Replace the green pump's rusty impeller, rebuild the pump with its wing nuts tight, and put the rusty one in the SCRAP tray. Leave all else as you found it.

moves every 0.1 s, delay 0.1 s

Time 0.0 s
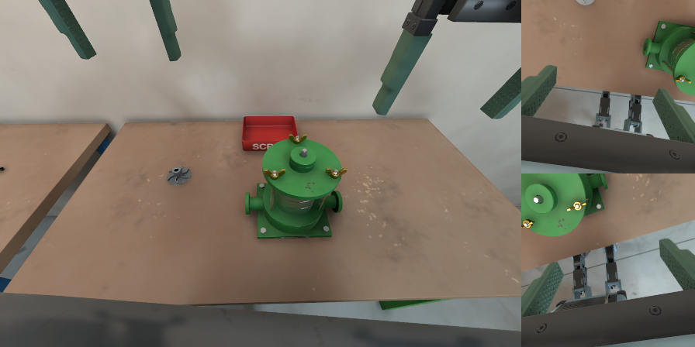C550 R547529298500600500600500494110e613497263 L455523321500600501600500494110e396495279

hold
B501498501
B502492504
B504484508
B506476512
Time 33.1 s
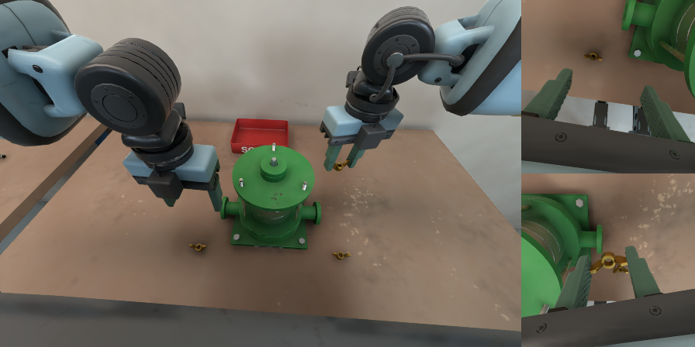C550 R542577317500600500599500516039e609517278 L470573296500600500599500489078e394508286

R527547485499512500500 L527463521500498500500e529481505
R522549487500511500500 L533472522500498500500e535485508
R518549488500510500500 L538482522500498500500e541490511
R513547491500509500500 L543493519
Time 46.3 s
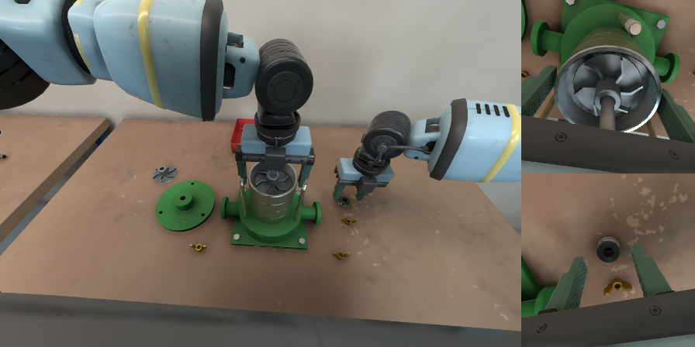C550 R558612322500600500600500493052e617535276 L505580312500600500600500494110e430512300

L500501500
hold
hold
L500497500e500495498
L500490500
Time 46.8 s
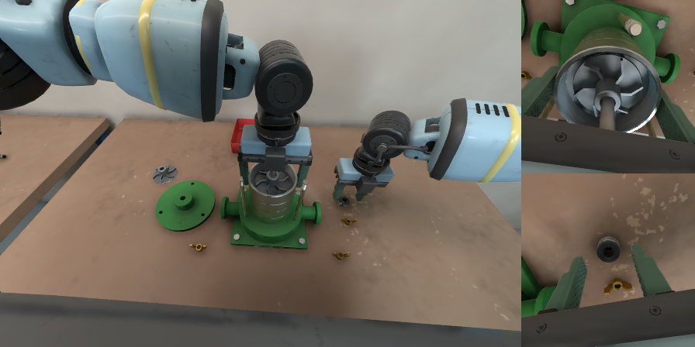C550 R558612322500600500600500493052e617535276 L505580312500600500600500494102e430511300

L500477500
L500465500
L500456500
L500455500e500479490
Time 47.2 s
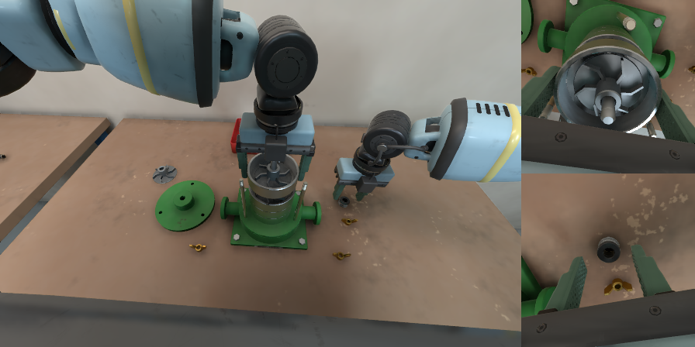C550 R558612322500600500600500493052e617535276 L505572312500600500600500494102e430508298

L501464500
L501476500
L500488500
hold
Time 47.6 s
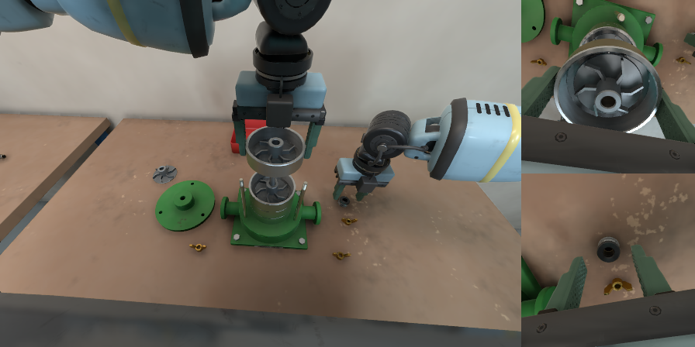C550 R558612322500600500600500493052e617535276 L505558312500600500600500494102e430501295

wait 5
L500498499
hold
hold
hold
R498494499500499500540 L494495499
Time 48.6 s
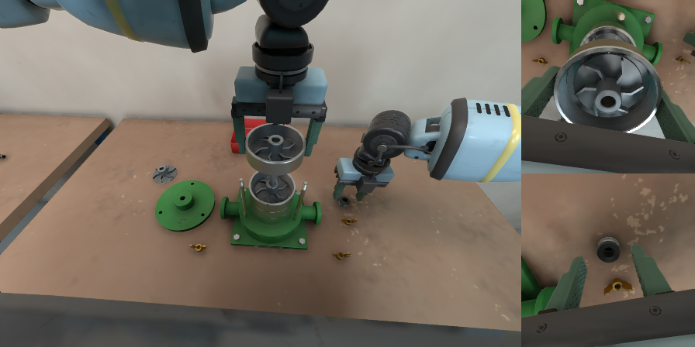C550 R558612322500600500600500493052e617535276 L505557311500600500600500494102e430501295

R495487498500499500540 L487492498
R490475497500500500540 L474492496
R485464496500500500540e496481501 L463495494
R481456495500500500528e493476502 L454502493e456501490
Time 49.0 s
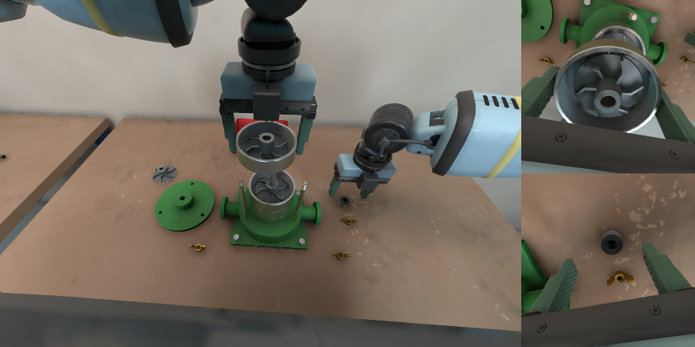C550 R555604321500600500600500494089e615530276 L497555310500600500600500494102e419501293

R479454493e491476502 L449510493e452505488
R478454492e489476503 L449517493e451512488
R477455492 L451521493e454516487
R475456492 L452524493e456517484
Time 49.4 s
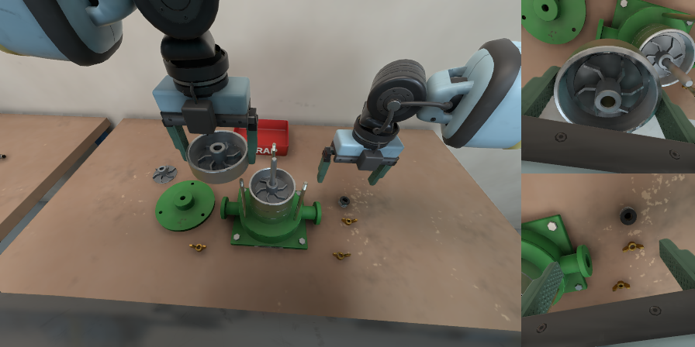C550 R546585318500600500600500494110e611520278 L476561307501600500600500494102e399505288

R473456492 L453525493e458519482
R470458491 L454526493e459521480
R468461491 L455528493e462523478
R464466491 L456529493e464522475
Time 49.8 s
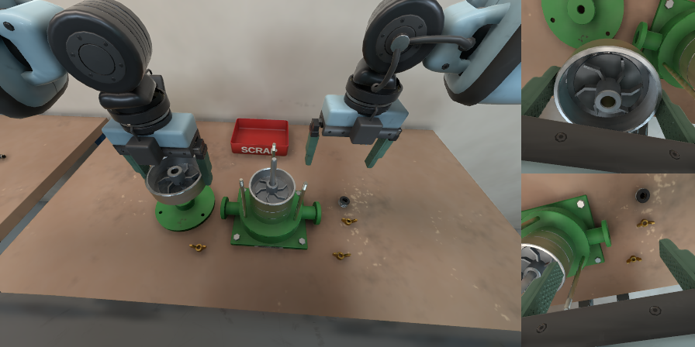C550 R534566315500600500600500494110e602510280 L456573305500600500600500494102e380515279

R461472492500500500500 L457530493e466524473
R459481494 L457531494e468525471
R459493495 L457532494e471525469
R463503498 L459532494e473524467
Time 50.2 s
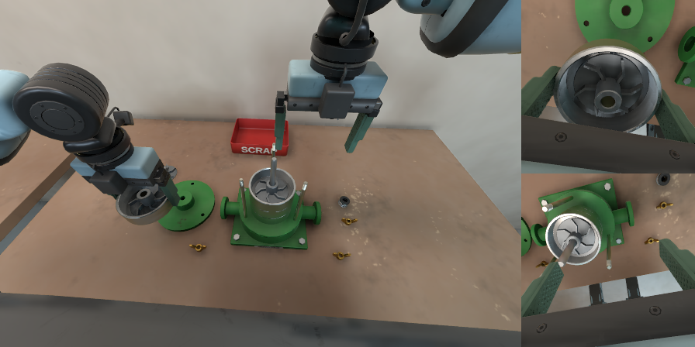C550 R519556312500600500600500494110e591504283 L439586302500600500600500494102e369523270

R470512499 L460533493e477524467
R480518500 L461534494e481522468
R489522500 L464534495e486518471
R496520500 L472528495
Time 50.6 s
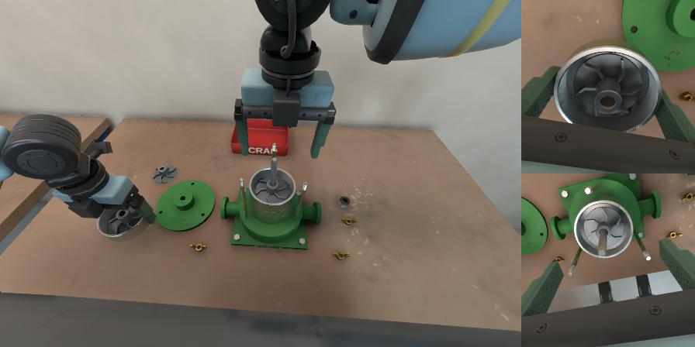C550 R506560311500600500600500494110e580504287 L421601300500600500600500494102e360533255

R499515500 L481521497
R501509500 L489517498
L496513499
R500500500 L499509500
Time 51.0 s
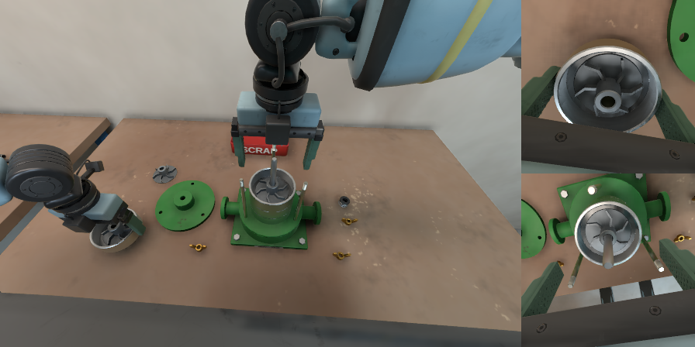C550 R505567311500600500600500494110e579508289 L412612298500600500600500494102e356538248

L500507500
L501503500
L501500500
hold
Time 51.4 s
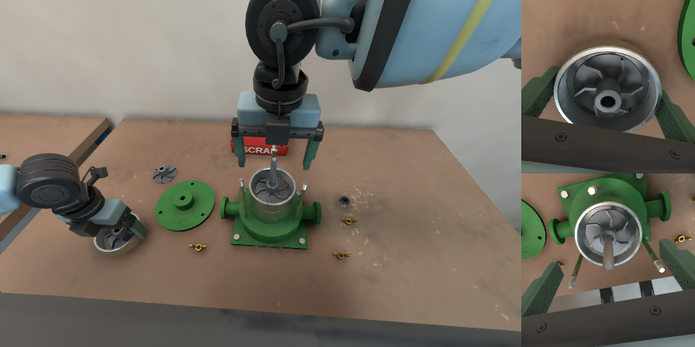C550 R505567311500600500600500494110e579508289 L412616298500600500600500494102e357539249

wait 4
L500497500
hold
hold
hold
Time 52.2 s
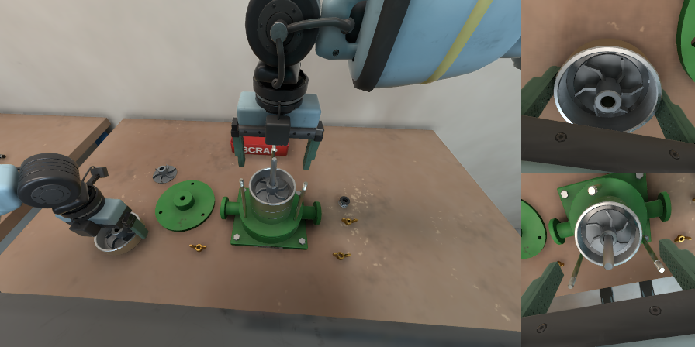C550 R505567311500600500600500494110e579508289 L412616299500600500600500494102e357539249

R500507500 L501499500500500500510
R500515500
R501525499 L500498499
R500531499 L499498499
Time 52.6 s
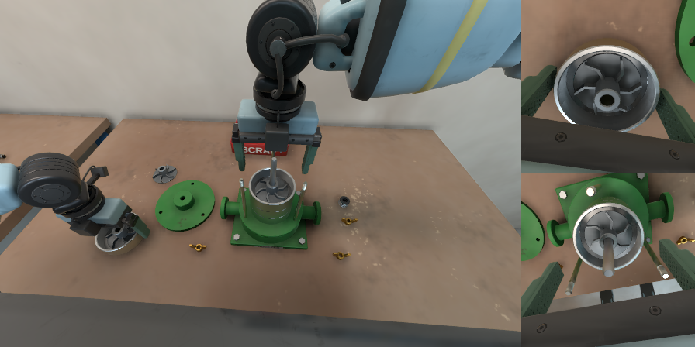C550 R505571311500600500600500494110e579509289 L412616299500600500600500494110e357539249

R500527500 L500495500
R500520500 L500491500
R500515500e499505502 L500483500
R500512500e499502501 L500477500
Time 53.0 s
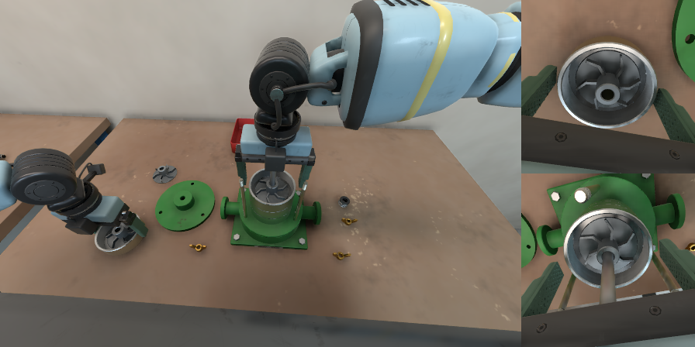C550 R505582311500600500600500494110e579515291 L412613298500600500600500494110e356539249

R500506500 L500480500
L500487500
L500494500
hold
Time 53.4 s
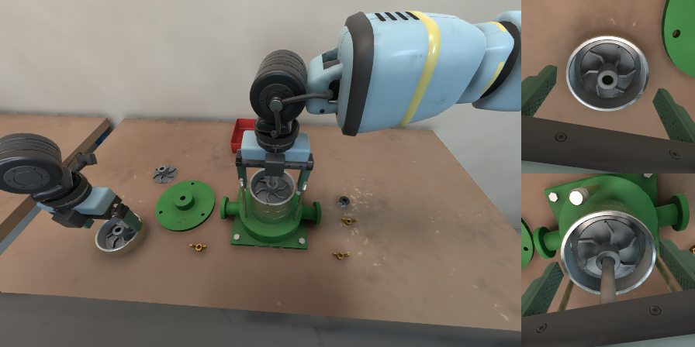C550 R505584311500600500600500494110e579516292 L412605299500600500600500494110e356538247

hold
R500501500500500500475
hold
hold
hold
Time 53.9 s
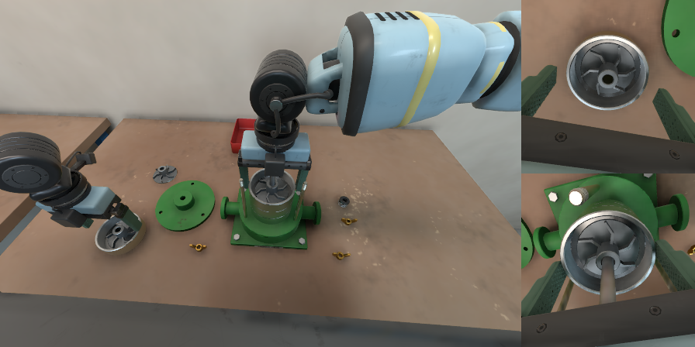C550 R505584311500600500600500494102e579516292 L412605299500600500600500494110e356538247

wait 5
R500497500
R500490500
R500479500
R500468500
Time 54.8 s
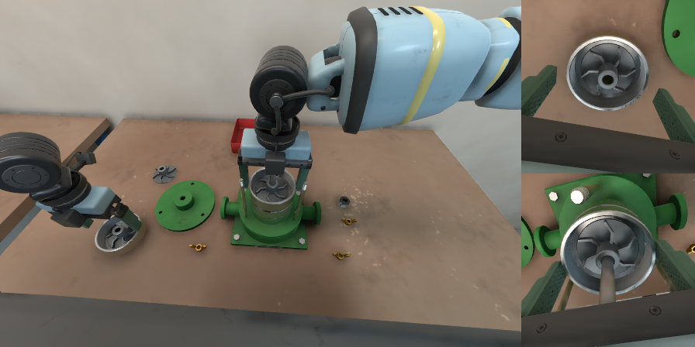C550 R505580311500600500600500494102e579514291 L412605298500600500600500494110e356537247

R500458500
R500454500
R499455500e498479491
R499458499e496479491
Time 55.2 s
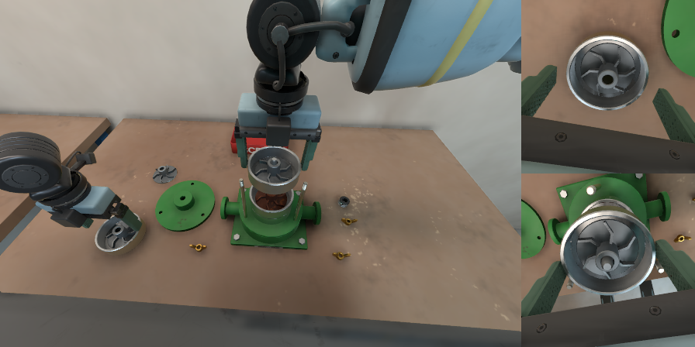C550 R505565311500600500600500494102e579509289 L412605299500600500600500494110e356538247

R499467499e497485493
R500478500e498491496
R500490500e499496498
hold
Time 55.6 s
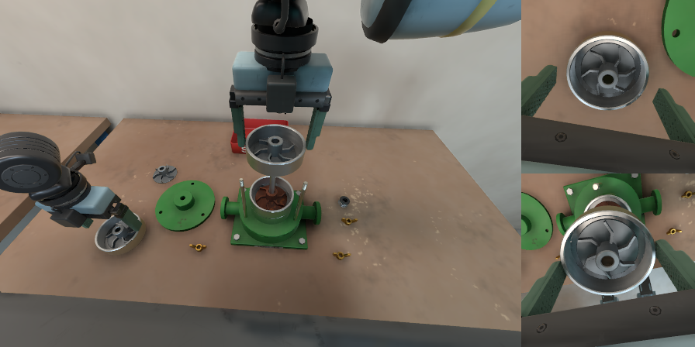C550 R505553311500600500600500494102e578502286 L412605299500600500600500494110e356538247

hold
hold
R507496499 L506497501498498500460
R516494497 L513495503496496500460
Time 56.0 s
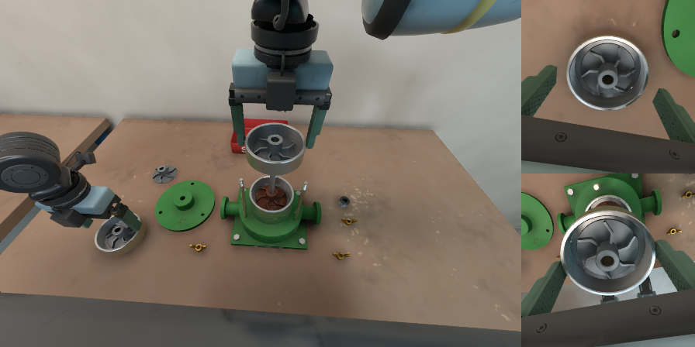C550 R505553311500600500600500494102e578502286 L412605298500600500600500494110e356537247

R530493495 L525490506494493500460
R542494492 L535486508491489500460
R551495490e545501481 L541482509488487500470e527480546
R554497490e547503477 L543481510487486499500e530480544
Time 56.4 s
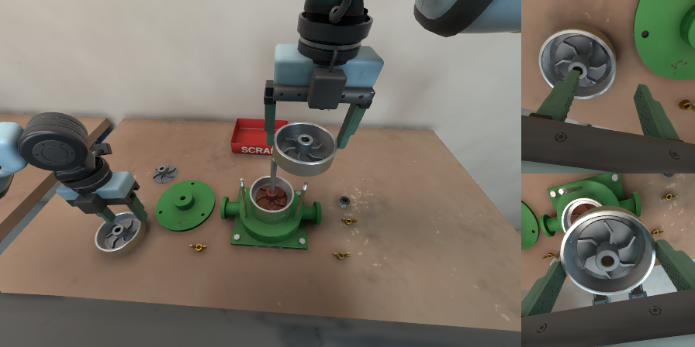C550 R519551309500600500600500494102e589502283 L424600301501599488600500507056e361533259

R554498490e546507476 L544481510488486498500e532484538
R554500489e545511474 L544482510488485497500
R554503489e543514472 L543482510488485496500
R553505490e540516470 L543481510488486496500
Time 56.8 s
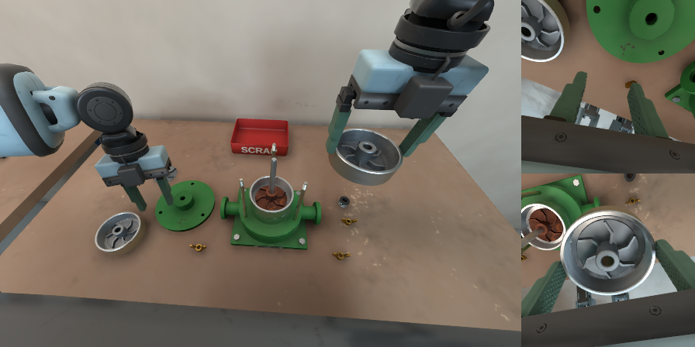C550 R543551304500600500600500494102e610506272 L443592306509595471596500529048e374526277

R550506491e536516469 L542482510488486495500
R545507492e530516471 L542482510488485494500
R532506494e521512478 L541483510489485494500
R519505496 L541483510490486493500
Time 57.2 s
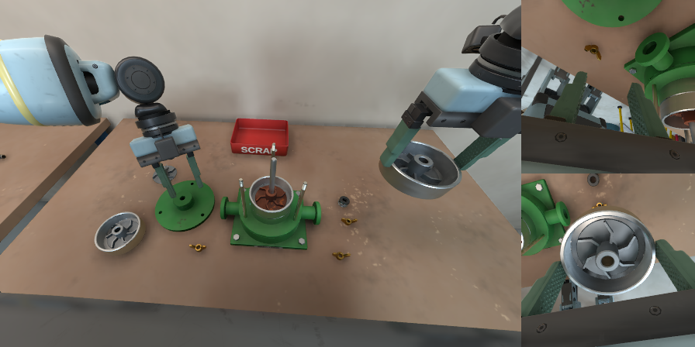C550 R564555301500600500600500494102e625513259 L461584310523588458587500549048e386524287

R508501498 L540484510490486493500
L540485509490485492500
L539486509490485491500
L538488508491485491500
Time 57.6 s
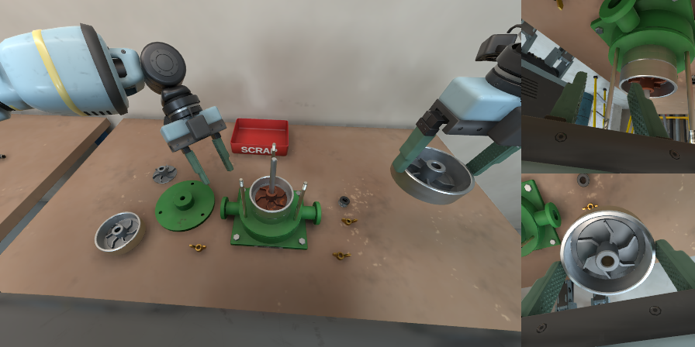C550 R567556300500600500600500494102e629515255 L479577314542577452575500566048e394526293

L536490507492485491500
L533492506492486490500e504522505
L523497503494489492500e499523502
L514501501496492494500e497518500
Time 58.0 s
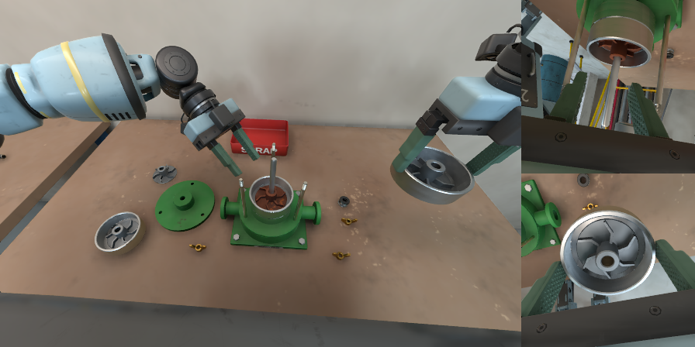C550 R567556300500600500600500494102e629515256 L494573317562564454560501580048e398532296

hold
hold
L500500500500499499500
R500498500
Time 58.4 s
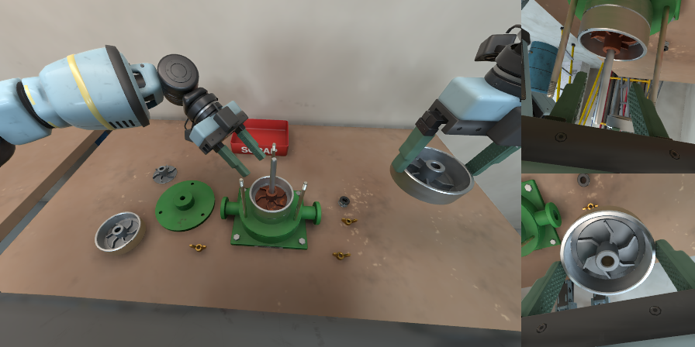C550 R567556300500600500600500494102e629515256 L496573318566560456556500583048e398537296

L500500500500500500500
L500500499500500500492
L503506497
L507514495
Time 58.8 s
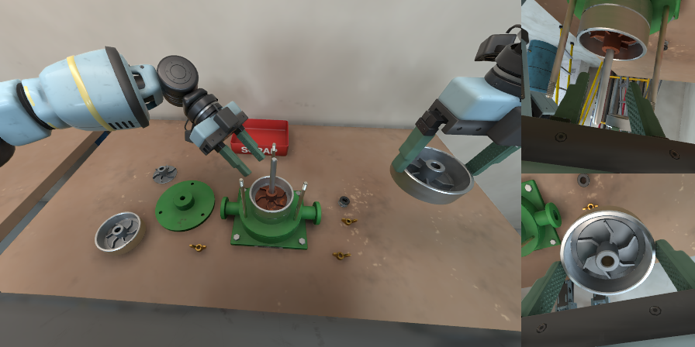C550 R567556300500600500600500494102e629515256 L496574317567560456555500584040e397537296

L512524491
L516530488
L515526489
L512517492
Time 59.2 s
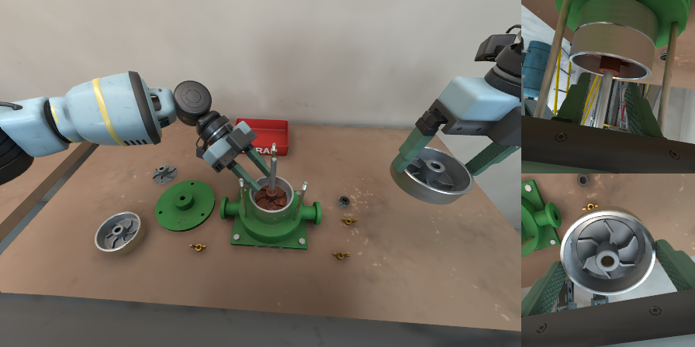C550 R567556300500600500600500494102e629515255 L503585313567560456555500584040e400543297

L510511493
L508508493501501500471
L505505496
L502502499500500500500
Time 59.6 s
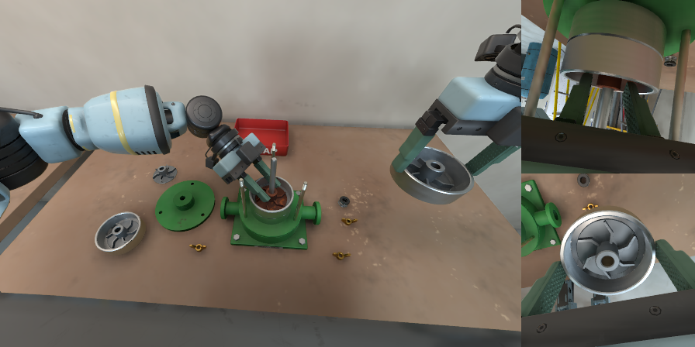C550 R567556300500600500600500494102e629515256 L506589311567560456556499583029e402545298

hold
L501501499
hold
L500500500
L500496500
L500490500e499491500
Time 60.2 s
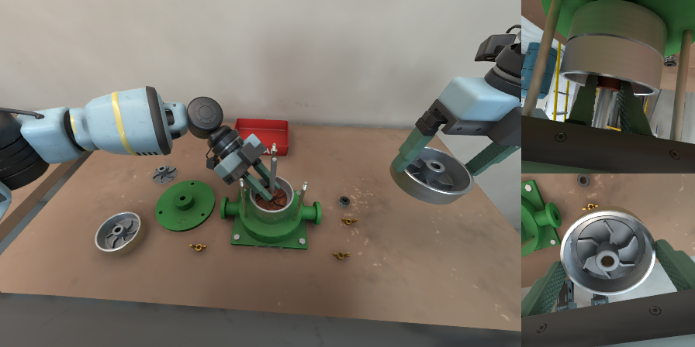C550 R567556300500600500600500494102e629515256 L506589311567560456555500583025e403545298

L500484500
L500478500
L500476500
L499472501
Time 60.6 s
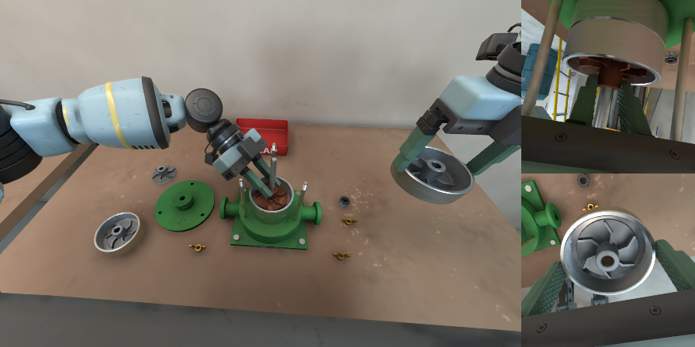C550 R567556300500600500600500494102e629515255 L506584310566561456556500583024e403542298

L499471501
L499470501
L498467501
L499462501e501481499
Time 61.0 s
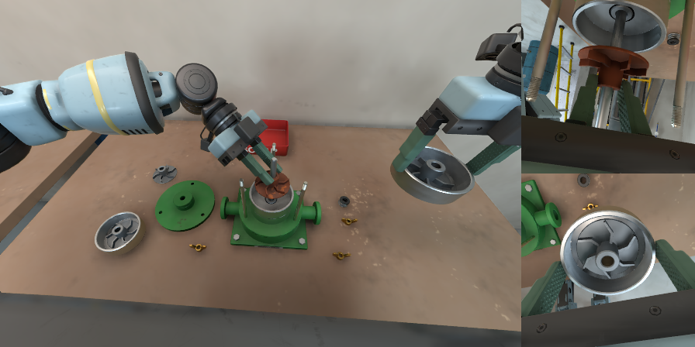C550 R567556300500600500600500494102e629515256 L506571311567560456555500583024e402536298

L500457501e502481499
L500457501e501489499
L499466501
L499478501
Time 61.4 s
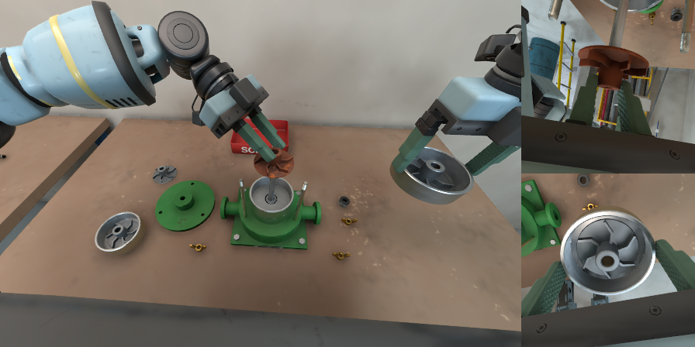C550 R567556300500600500600500494102e629515256 L506554311566560456556500583024e403530298

L500490500
hold
hold
L499501500
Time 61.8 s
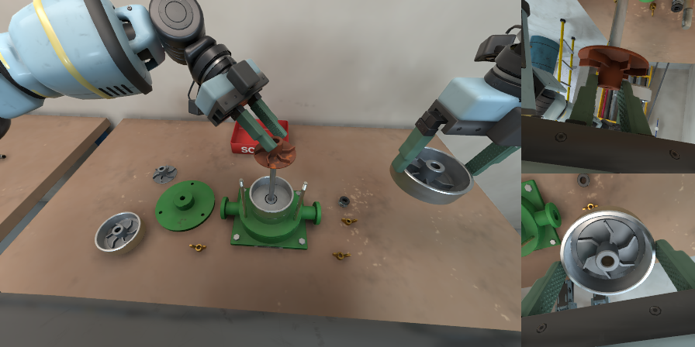C550 R567556300500600500600500494102e629515256 L506551311567560456555500583024e403529297

L499500501
L497497505500498500500
L494494512500496500500
L486495524500493500500
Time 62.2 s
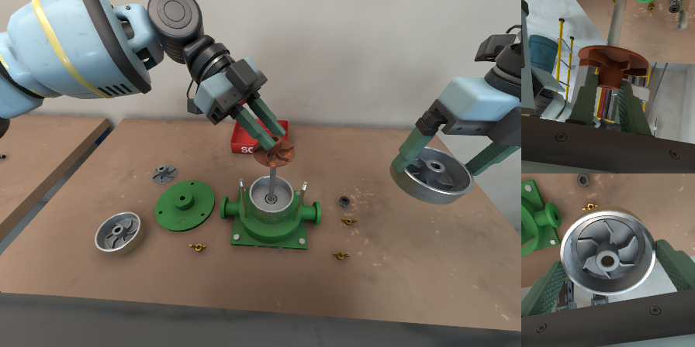C550 R567556300500600500600500494102e629515256 L505550313568560458553500585024e402528297

L478500534500490500500
L473510540500488500500e487506495
L473521541500487500500e487509495
L478532537500488500500e490516497
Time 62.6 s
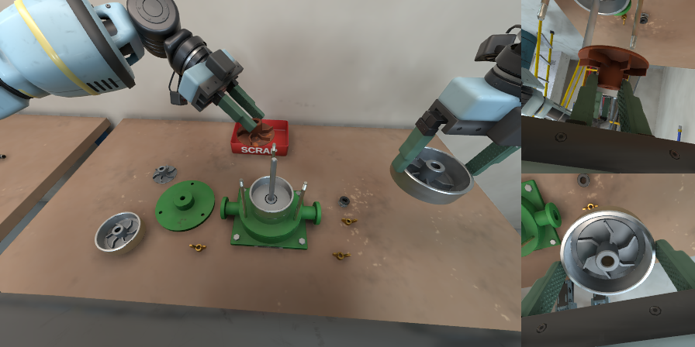C550 R567556300500600500600500494102e629515255 L495554329574560469538500592024e397531295

L483539533500489500500e494519499
L490546527500490500500e498521501
L496549522500491500500e502522502
L502552516500493500500e505524503
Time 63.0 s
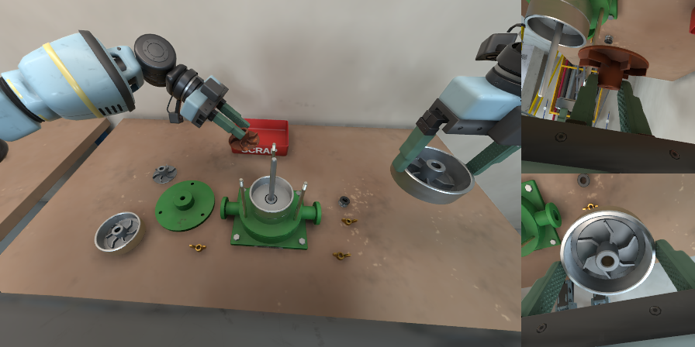C550 R567556300500600500600500494102e629515255 L490571341577560479525500597024e395537295

L506552513501494500500e508524504
L510554508500495501500e512527505
L513550506501496500500e515527505
L514547502500497500500e516524505
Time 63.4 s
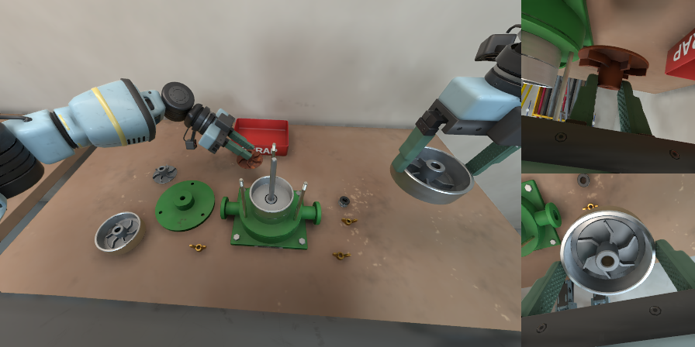C550 R567556300500600500600500494102e629515255 L493594346579560486517500598024e399548296

L513540500500498500500e515522504
L509528500e511515502
L504518500e507510501
L501511500e504507500
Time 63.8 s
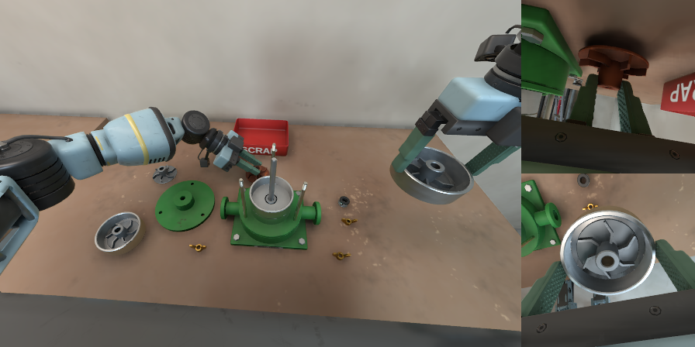C550 R567556300500600500600500494102e629515255 L498609347579560488515500599024e404558297

L500509499e503505501
L500504499e502504501
L501508499500500500524e501502500
L501507499e501501500
